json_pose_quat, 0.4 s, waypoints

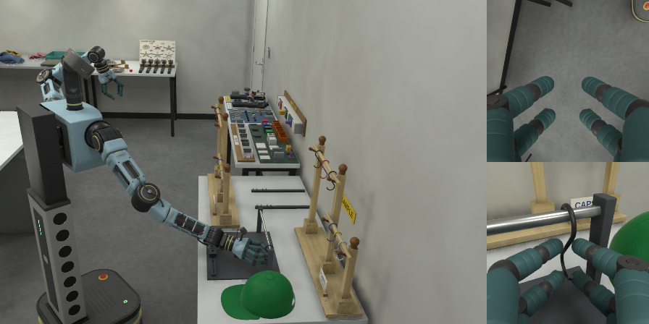R 390 -827 66, 50 -85 -18, -86 -50 -1, 7, tips 19 -12 131, 19 11 131, -19 11 131, -19 -11 131. L 373 268 453, 34 -7 -94, -92 21 -34, 25, tips 18 21 131, 19 -21 131, -19 -21 131, -19 20 131. Base. Camera -606 -1681 1060, 64 65 -42, 73 -69 5
{"right": {"position": [0.390, -0.827, 0.066], "rotation": [0.317, 0.664, -0.383, 0.558], "gripper": 0.007, "thumb": [0.019, -0.012, 0.131], "index": [0.019, 0.011, 0.131], "middle": [-0.019, 0.011, 0.131], "ring": [-0.019, -0.011, 0.131]}, "left": {"position": [0.373, 0.268, 0.453], "rotation": [0.110, -0.615, 0.769, -0.136], "gripper": 0.025, "thumb": [0.018, 0.021, 0.131], "index": [0.019, -0.021, 0.131], "middle": [-0.019, -0.021, 0.131], "ring": [-0.019, 0.020, 0.131]}, "base": [0.000, 0.000, 0.000]}

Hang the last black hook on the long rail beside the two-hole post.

{"right": {"position": [0.389, -0.827, 0.066], "rotation": [0.318, 0.664, -0.384, 0.557], "gripper": 0.000, "thumb": [0.019, -0.008, 0.131], "index": [0.019, 0.005, 0.131], "middle": [-0.019, 0.008, 0.131], "ring": [-0.019, -0.008, 0.132]}, "left": {"rotation": [0.109, -0.615, 0.769, -0.137], "gripper": 0.026, "thumb": [0.018, 0.020, 0.131]}}
